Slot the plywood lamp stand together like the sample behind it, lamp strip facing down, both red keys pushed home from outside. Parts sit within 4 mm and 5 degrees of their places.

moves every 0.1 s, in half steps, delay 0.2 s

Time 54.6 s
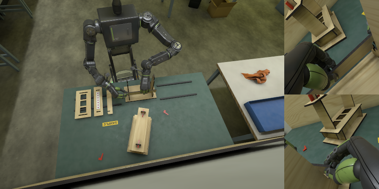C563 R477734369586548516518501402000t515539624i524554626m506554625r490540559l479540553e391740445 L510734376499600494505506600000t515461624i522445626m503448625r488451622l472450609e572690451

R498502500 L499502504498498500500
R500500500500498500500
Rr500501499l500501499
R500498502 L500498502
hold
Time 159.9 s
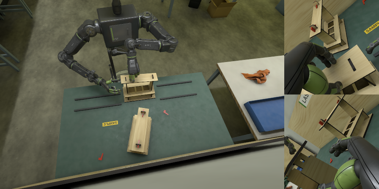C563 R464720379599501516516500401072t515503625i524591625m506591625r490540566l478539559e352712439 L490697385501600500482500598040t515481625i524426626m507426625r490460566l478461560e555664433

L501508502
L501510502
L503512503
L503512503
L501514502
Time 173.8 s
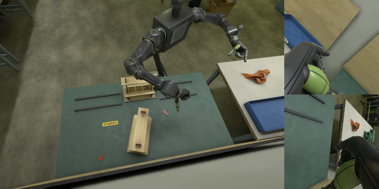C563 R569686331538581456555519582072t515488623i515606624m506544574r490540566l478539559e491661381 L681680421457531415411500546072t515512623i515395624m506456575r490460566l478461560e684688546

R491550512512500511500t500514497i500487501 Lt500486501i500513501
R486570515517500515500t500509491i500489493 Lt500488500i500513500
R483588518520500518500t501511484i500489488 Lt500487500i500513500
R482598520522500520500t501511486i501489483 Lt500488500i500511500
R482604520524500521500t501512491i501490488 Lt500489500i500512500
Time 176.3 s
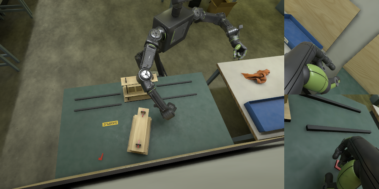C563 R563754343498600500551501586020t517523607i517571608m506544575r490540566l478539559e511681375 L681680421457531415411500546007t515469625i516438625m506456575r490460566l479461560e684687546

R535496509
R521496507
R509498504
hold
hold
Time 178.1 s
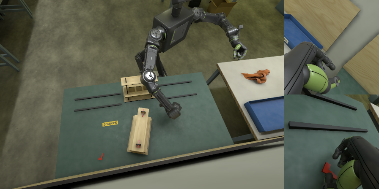C563 R571757345499600500552500585020t517523607i517571608m506544575r490540566l478539559e516683374 L681680421457531415411500546007t515469625i516438625m506456575r490460566l479461560e684687546

R500518502
R500514502t500505500i500495500
R497512503e506502501
R499508504i500495500e506498500
R498504501t500502500i500495501
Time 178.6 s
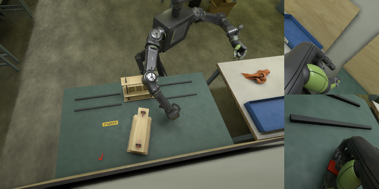C563 R572763345500600500552500585015t517526607i517567607m506544575r490540566l478539559e519686375 L681680421457531415411500546007t515469625i516438625m506456575r490460566l479461560e684687546

hold
Rt500502500i500496501
Rt500500499i500499499m500500499
Rt500501499i500498499m500500497r500500497l501500498
hold
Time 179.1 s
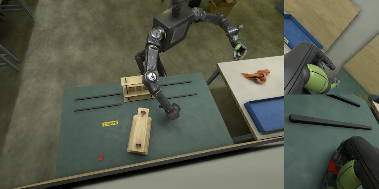C563 R572763345500600500552500585011t517528607i518564608m506543575r490540566l478539559e519686374 L681680422457531415411500546007t515469625i516438625m506456575r490460566l479461560e684688546

Rt500503499i500497500m500500497r500500497l501500497
Rm500500497r500500497
Rm500500497l500500498
hold
Rm500500497r500501498l500501498
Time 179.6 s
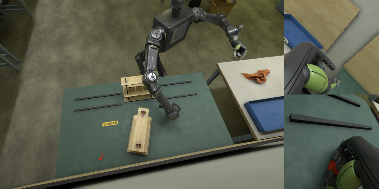C563 R572763345500600500552500585010t517529606i518564607m506544570r490540562l479539556e519686374 L681680422457531415411500546007t515469625i516438625m506456575r490460566l479461560e684688545

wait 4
R498502501
R498498501
R498494501
R498486501
R500472500499500498500
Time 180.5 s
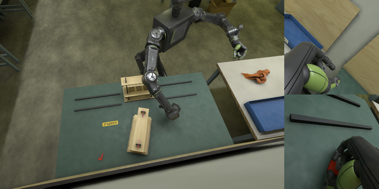C563 R572763345499600500552500585010t517529606i518564607m506544567r490541560l479540554e519686374 L681680422457531415411500546007t515469625i516438625m506456575r490460566l479461560e684688546

R503456497497500495500
R508440492493500494500
R514426485488500491500
R518414478485500488500
R521404474485500486500e486458497
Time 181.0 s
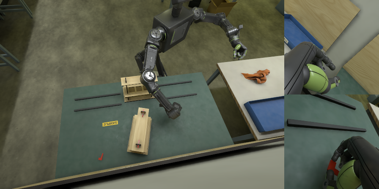C563 R573754344502600498552501585010t517529606i518564608m506544567r490541560l479540554e515682374 L681680421457531415411500546007t515469625i516438625m506456575r490460566l479461560e684688546

R523402473483500485500e488460499
R523402473483502485500e490462499
R523402473483502485500t500501500i501496498r499501499
R523402475481500485500
R523402473481500485500
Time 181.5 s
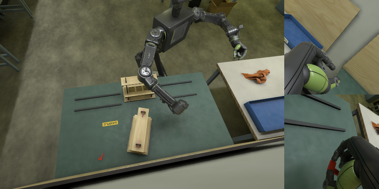C563 R579730336515597483553507585010t517529606i518564608m506544567r490541560l479540554e510672374 L681680421457531415411500546007t515469625i516438625m506456575r490460566l479461560e684687546

R523404473483500485500
R525402474483500485500e513466499
R523404473481500485500e510464501
R522412477483500485500
R520426480487500488500
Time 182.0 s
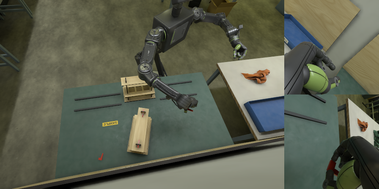C563 R586704328528590468554513583010t517529607i518564608m506544567r490542559l479540554e511664374 L681680421457531415411500546007t515469625i516438625m506456575r490460566l479461560e684688546

R512446487490500491500
R506466491493500494500
R503482497
hold
hold
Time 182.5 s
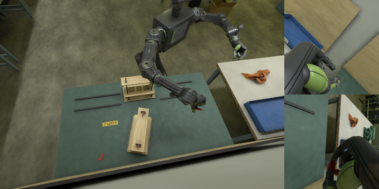C563 R591687322536583458556517581010t517529607i518564608m506544567r490542559l479540554e514658374 L681680421457531415411500546007t515469625i516438625m506456575r490460566l479461560e684687546

hold
B498498498
B494492491
B487484482
R489498501 B480476472
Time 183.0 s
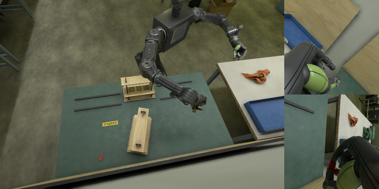C563 R590686322536583457556517581010t517529607i518564608m506544567r490542559l479540554e513658374 L681680421456531416411500546007t515469625i516438625m506456575r490460566l479461560e683687545

B473468464
B467461456
B462456450
B459453445
B456451442
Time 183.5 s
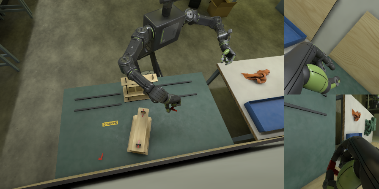C563 R547686320530583453566517573010t517529607i518564608m506544567r490542559l479540554e481658380 L649680407446531422418500557007t515469625i516438625m506456575r490460566l479461560e670687532

B455450441
B455450441
B457452443
B460454446
B464458451
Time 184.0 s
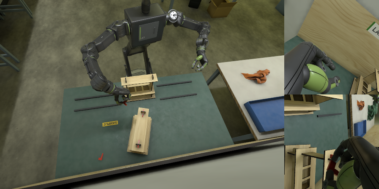C563 R467686332519583447582517555010t517529607i518564608m506544567r490542559l479540554e414658408 L587679392429531437434500575007t515469625i516438625m506456575r490460566l479461560e635687507

R506498501500500502500 B469464458
B475471466
B482478475
B488486484
hold
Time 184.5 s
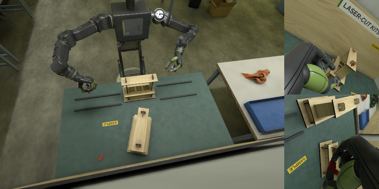C563 R423686348511583445588517544010t517529607i518564608m506544567r490542559l479540554e383658428 L550679391421531447444500583007t515469625i516438625m506456575r490460566l479461560e615687498

hold
hold
hold
hold
hold
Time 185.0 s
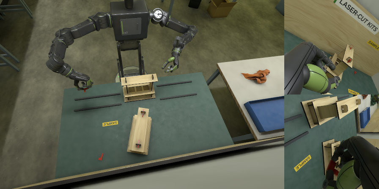C563 R419686350510583445589518542010t517529607i518564608m506544567r490542559l479540554e377658433 L546680390420531449446500584007t515469625i516438625m506456575r490460566l479461560e610687497

R497496505
hold
hold
R514498503500504498500 L500496498501500504500t500499500
R527498509499510496500 L495494495504500507500
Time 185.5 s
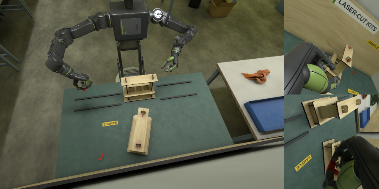C563 R417686350510583445589517542010t517529607i518564608m506544567r490542559l479540554e377658434 L545680391420531449446500584007t515469625i516438625m506456575r490460566l479461560e610687497

R547496516500518492500 L490490489511502515500
R567496521501524488500 L488486484515502522500
R585496524500530485500 L487484478518502527500
R595496524500534484500e495496505 L484484475519502530500
R599496525500536484500e500490502 L482482475519502530500
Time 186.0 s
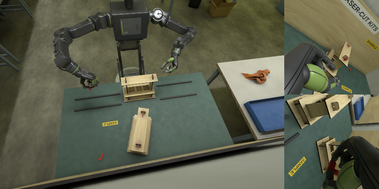C563 R432686354506583444596510525010t517529607i518564608m506544567r490542559l479540554e374659436 L543677387415523452448483584006t515468625i516438625m506456575r490460566l479461560e608688491

R598496527501536482500e508490494 L482484475521502530500
R598494527499534479500e513484491 L480484474519502530500
R597492525500530477500 L475484475518502527500
R596486521496526474500 L471488476515502522500
R593484518495522470500 L470490480510502517500
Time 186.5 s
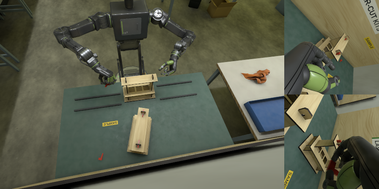C563 R455685359502582443600495496010t517529607i518564608m506544567r490542559l479540554e375657436 L538673380410508456457457580006t515468625i516438625m506456575r490460566l479461560e605690482

R591482515492518467500 L473494485
R591480515491514465500 L478496490
R592476513489512462500 L488496497500498500500
R592476513489512462500
R592476513489512464500
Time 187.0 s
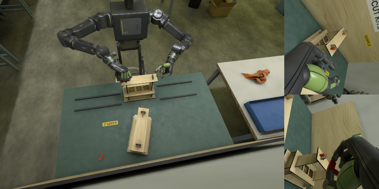C563 R483680363516575436591464480010t517529607i518564608m506544567r490542559l479540554e384658428 L531671375410502457463448577006t515468625i516438625m506456575r490460566l479461560e599691474

R592476511489514464500 L500498502
R592476511487514462500e577576466
R590476511487514462500e584576472
R580478510488512466500
R570482510491510471500
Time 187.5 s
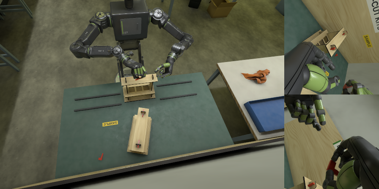C563 R509674365531561427571434475010t517529607i518564608m506544567r490542559l479540554e402675419 L532671375410502457462448577006t515468625i516438625m506456575r490460566l479461560e599691474

R549484509493508478500
R531490506495506486500
R512494503 L497498503
R500496502497500497500
R496498501
